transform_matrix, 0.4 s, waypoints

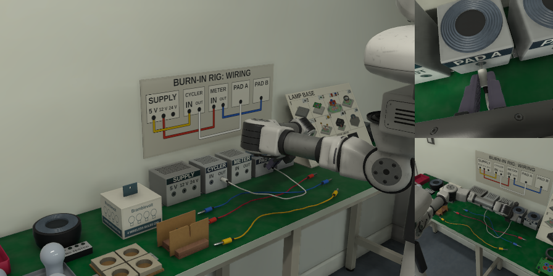R 822 -335 49, 62 -6 -78, -11 -99 0, 12. Base. Camera -126 924 637, 69 -67 -29, -70 -72 0
matrix: 0.776 -0.106 0.621 0.822 -0.085 -0.994 -0.062 -0.335 0.625 -0.005 -0.781 0.049; gripper: 0.012
base: 0.000 0.000 0.000

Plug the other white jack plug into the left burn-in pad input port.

matrix: 0.748 -0.114 0.654 0.849 -0.088 -0.993 -0.073 -0.337 0.658 -0.003 -0.753 0.050; gripper: 0.000
